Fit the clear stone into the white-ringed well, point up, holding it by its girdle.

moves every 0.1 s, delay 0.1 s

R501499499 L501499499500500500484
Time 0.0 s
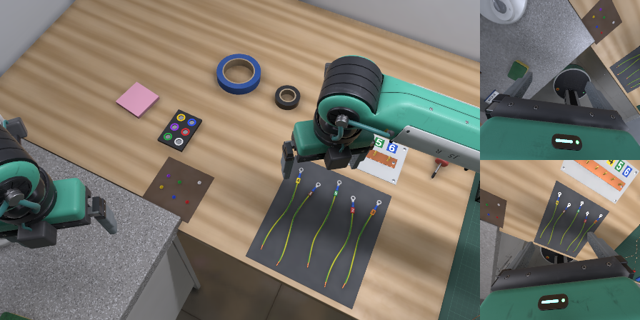C562 R535658334500600500599500517110e621617299 L440644300500600499599500516110e380603229

L505502504
L511506511500500500472
L519512521
L526518529500500500484
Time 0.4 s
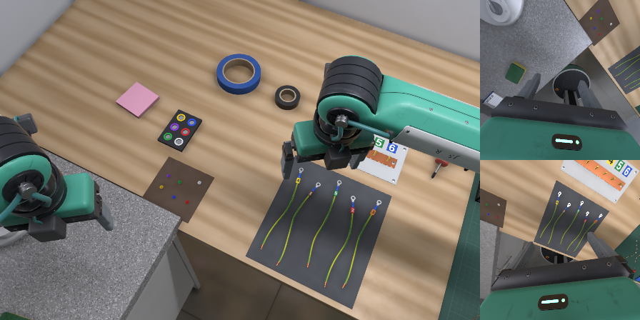C562 R535658334500600500599500517110e621617299 L444647305500600499599500516079e383603235

L530521532
L530522532501500500484
L528523531
L528525531501500500484
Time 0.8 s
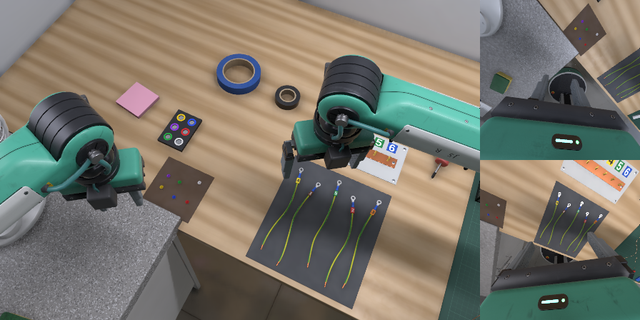C562 R535658334500600500599500517110e621617299 L456657319500600499599500516046e394606250

L527527531e530508531
L527528530501500500485e531511530
L525529529e531516528
L524532527e531516525
